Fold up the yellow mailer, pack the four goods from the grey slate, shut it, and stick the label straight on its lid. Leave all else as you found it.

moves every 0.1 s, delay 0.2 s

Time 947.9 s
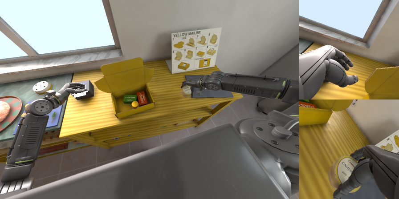C558 R556630346501600500443500582077t512491604i517582606m504580605r490577602l477577591e617553280 L405610338575547546552500414022t513478605i518443605m503443605r489443602l477441592e391603224 E483558

R432498484500486501500
R432498484500486501500t500513503i500497500e471516539
R432498485500487500500e467517540
R432498485500487500500e461516541
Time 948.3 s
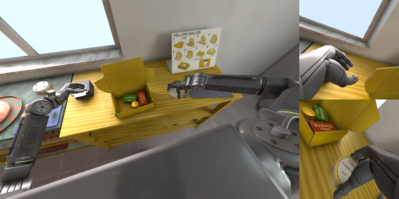C558 R534630341500600500431500573077t512491604i517582606m504580605r490577602l477577591e611559290 L405610338575547546552500415022t513478605i518443605m503443605r489443602l477441592e391603224 E483558

R432498484500487500500
R432498484500487500500
R433499484500487500500
R433499485500487501500
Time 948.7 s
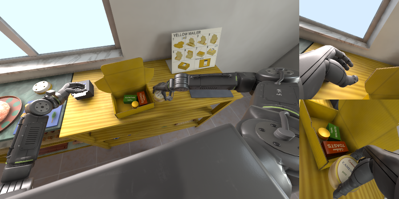C558 R508630336501600500420500560077t513492604i517582606m504581605r490577602l477577591e595566307 L405610337575547546552500415022t513478605i518443605m503443605r489443602l477441592e391603223 E483558

R433499485500486501500
R432499485500486501500e441510526
R433499484500487501500e437506523
R433498485500487501500e437506518
